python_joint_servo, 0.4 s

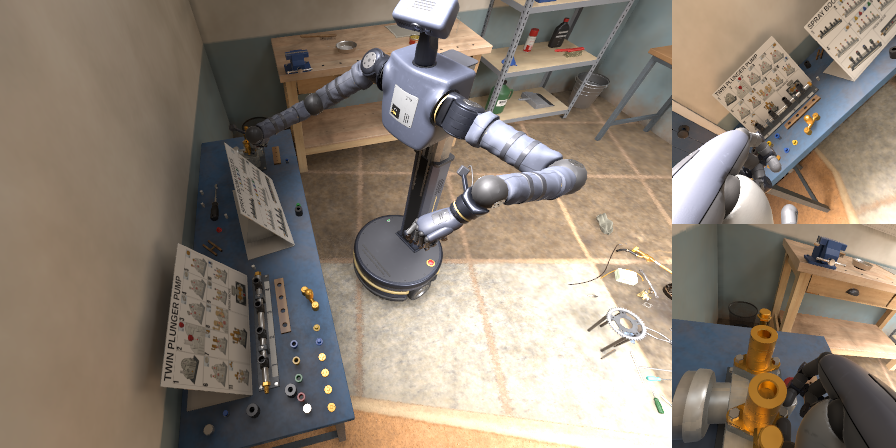R joints 42 38 -36 62 10 -108 143, 550 -534 892, 22 -28 -93, -71 -70 5, 5, tips 16 32 106, 19 59 108, 6 45 63, -10 42 56, -22 42 51. L joints 111 100 -94 109 104 -71 -19, 419 460 1153, 0 0 -100, -88 48 0, 23, tips 17 -21 106, 16 -73 108, 6 -44 74, -10 -40 66, -21 -39 60. Torso joints 773. Base. Camera 874 774 1860, -32 -55 -77, -84 54 -4
right.servo_j([0.738, 0.662, -0.633, 1.082, 0.170, -1.880, 2.497])
right.gripper.move(0.005)
right.move_thumb(0.016, 0.032, 0.106)
right.move_index(0.019, 0.059, 0.108)
right.move_middle(0.006, 0.045, 0.063)
right.move_ring(-0.010, 0.042, 0.056)
right.move_little(-0.022, 0.042, 0.051)
left.servo_j([1.932, 1.738, -1.644, 1.901, 1.814, -1.241, -0.331])
left.gripper.move(0.023)
left.move_thumb(0.017, -0.021, 0.106)
left.move_index(0.016, -0.073, 0.108)
left.move_middle(0.006, -0.044, 0.074)
left.move_ring(-0.010, -0.040, 0.066)
left.move_little(-0.021, -0.039, 0.060)
torso.move(0.773)
base.move(0.000, 0.000, 0.000)

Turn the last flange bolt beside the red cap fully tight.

right.servo_j([0.639, 0.768, -0.643, 1.280, 0.191, -1.774, 2.376])
right.move_thumb(0.017, 0.033, 0.106)
right.move_index(0.018, 0.062, 0.108)
right.move_middle(0.006, 0.044, 0.072)
right.move_ring(-0.010, 0.041, 0.062)
right.move_little(-0.021, 0.040, 0.055)
